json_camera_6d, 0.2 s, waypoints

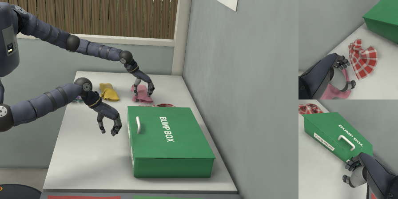R -167 126 1492, -8 92 39, 98 1 19, 21, tips 15 29 124, 21 65 125, 4 65 125, -13 65 122, -27 67 109. L -35 -30 1988, -9 92 39, -99 -5 -11, 52, tips 15 -14 124, 21 -80 125, 4 -80 125, -13 -81 121, -27 -83 110. Base. Camera 832, 8 -92 -39
{"right": {"position": [-0.167, 0.126, 1.492], "rotation": [-0.169, -0.399, 0.901, 0.982, 0.006, 0.186], "gripper": 0.021, "thumb": [0.015, 0.029, 0.124], "index": [0.021, 0.065, 0.125], "middle": [0.004, 0.065, 0.125], "ring": [-0.013, 0.065, 0.122], "little": [-0.027, 0.067, 0.109]}, "left": {"position": [-0.035, -0.030, 1.988], "rotation": [0.079, 0.397, -0.915, -0.993, -0.050, -0.107], "gripper": 0.052, "thumb": [0.015, -0.014, 0.124], "index": [0.021, -0.080, 0.125], "middle": [0.004, -0.080, 0.125], "ring": [-0.013, -0.081, 0.121], "little": [-0.027, -0.083, 0.110]}, "base": [0.000, 0.000, 0.000]}

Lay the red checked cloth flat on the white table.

{"right": {"position": [-0.167, 0.126, 1.492], "rotation": [-0.169, -0.400, 0.901, 0.982, 0.006, 0.187], "gripper": 0.021, "thumb": [0.015, 0.029, 0.124], "index": [0.021, 0.064, 0.125], "middle": [0.004, 0.065, 0.125], "ring": [-0.013, 0.066, 0.122], "little": [-0.027, 0.067, 0.109]}, "left": {"position": [-0.018, -0.022, 1.987], "rotation": [0.080, 0.399, -0.913, -0.994, -0.041, -0.106], "gripper": 0.052, "thumb": [0.015, -0.014, 0.124], "index": [0.021, -0.080, 0.125], "middle": [0.004, -0.080, 0.125], "ring": [-0.013, -0.081, 0.121], "little": [-0.027, -0.083, 0.110]}, "base": [0.000, 0.000, 0.000]}
